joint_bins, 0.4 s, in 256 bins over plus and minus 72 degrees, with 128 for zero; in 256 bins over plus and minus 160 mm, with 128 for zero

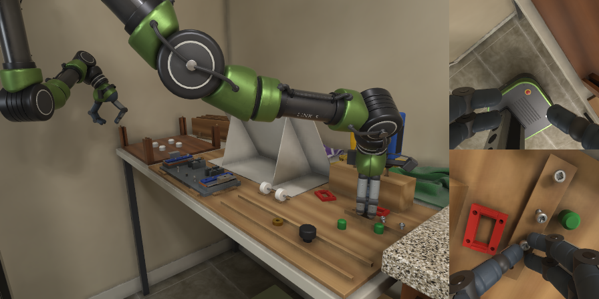R joints 27 32 47 39 -61 109, 642 -442 37, 0 0 -100, -86 -50 0, 2, tips 0 -10 145, 12 11 147, -12 7 146. L joints 52 -8 121 43 -110 103, 326 422 159, 0 0 -100, 75 -66 0, 40, tips 0 29 129, 12 -28 131, -12 -28 131. Torso joints 739. Base. Camera 44 -775 366, 54 80 -28, 82 -57 -5

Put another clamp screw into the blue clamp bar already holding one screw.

127 125 139 126 121 133 0 128 128 128 128 127 128 128 128 128 128 128 128 128 128 128 80 128 128 128 128 128 128 128 128 128 128 128 128 128
